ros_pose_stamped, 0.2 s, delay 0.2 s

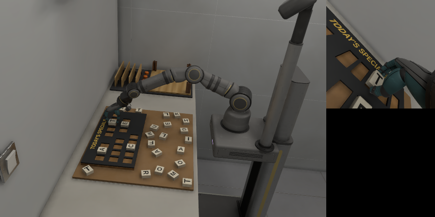R 704 16 50, 0 0 -100, 100 0 0, 34, tips 13 14 105, 18 61 105, 4 61 106. Base. Camera 394 1312 939, 3 -86 -52, -100 -7 6
pose: {position: {x: 0.7035, y: 0.0162, z: 0.0500}, orientation: {x: -0.708, y: -0.706, z: -0.001, w: 0.001}}
gripper: {position: 0.0341}
thumb: {thumb_x: 0.0127, thumb_y: 0.0143, thumb_z: 0.1045}
index: {index_x: 0.0183, index_y: 0.0610, index_z: 0.1053}
middle: {middle_x: 0.0036, middle_y: 0.0610, middle_z: 0.1055}
base: {forward: 0.0000, left: 0.0000, turn_left: 0.000}

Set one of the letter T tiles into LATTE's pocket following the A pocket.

pose: {position: {x: 0.7040, y: 0.0145, z: 0.0484}, orientation: {x: -0.703, y: -0.711, z: -0.001, w: 0.001}}
gripper: {position: 0.0193}
thumb: {thumb_x: 0.0147, thumb_y: 0.0404, thumb_z: 0.0975}
index: {index_x: 0.0175, index_y: 0.0450, index_z: 0.1013}
middle: {middle_x: 0.0038, middle_y: 0.0501, middle_z: 0.1017}
base: {forward: 0.0001, left: 0.0000, turn_left: 0.000}
